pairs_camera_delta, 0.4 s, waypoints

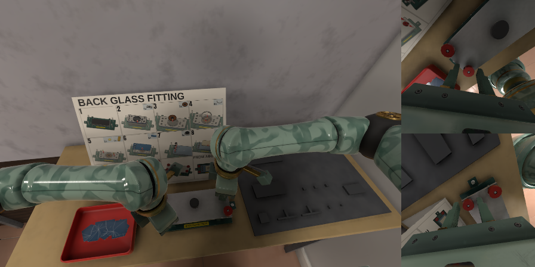R 67 163 505, 0 67 74, -17 73 -66, 40. L -101 222 450, 1 67 74, 69 54 -49, 40. Base. Head -7 49. Camera 547, 0 -66 -75

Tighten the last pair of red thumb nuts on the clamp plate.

R: position x=+0 y=-13 z=-15 rotation rx=+0.0 ry=-0.1 rz=+0.0 grip=+11 | L: position x=+0 y=-13 z=-16 grip=+11 | base forward=+0 left=+0 turn_left=+0.0
